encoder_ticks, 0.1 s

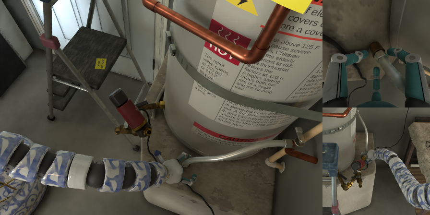R joints 30 12 15 10 57 -14 -29, 694 -793 31, 68 -28 -67, 49 -52 71, 53, tips 0 -30 144, 32 19 147, -31 19 147. Torso joints 489. Camera 400 -870 952, 40 33 -86, 69 -72 5
2387,2180,2221,2167,2699,1887,1715,53,0,-30,144,32,19,147,-31,19,147,489

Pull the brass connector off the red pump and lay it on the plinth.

2388,2179,2220,2167,2700,1887,1714,67,0,-51,147,32,19,147,-32,19,147,488
